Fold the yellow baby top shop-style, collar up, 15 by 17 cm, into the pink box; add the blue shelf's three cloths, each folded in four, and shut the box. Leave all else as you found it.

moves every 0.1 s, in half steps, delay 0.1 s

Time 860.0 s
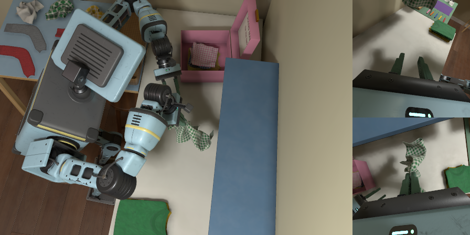C564 R501817394540591495487500401003e448783329 L491854444524558422405500470036e443824556

hold
hold
hold
hold
hold
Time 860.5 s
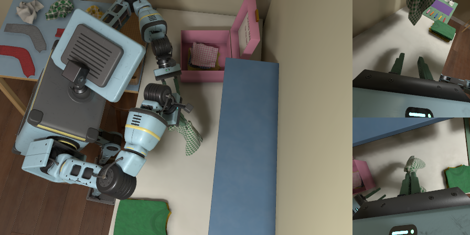C564 R501817394540591495487500401003e448783329 L491854444524558422405500470036e443824556

hold
hold
hold
hold
hold
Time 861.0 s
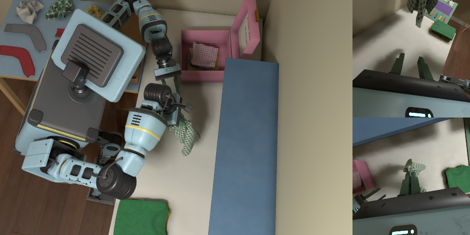C564 R502817394540591495487500401003e448783329 L491854444524558422405500470036e443824556

hold
hold
hold
hold
hold
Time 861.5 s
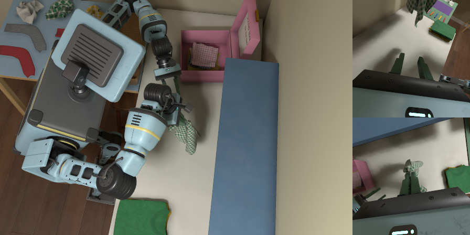C564 R501817394540591495487500401003e448783329 L491854444524558422405500470036e443824556

hold
hold
hold
hold
hold
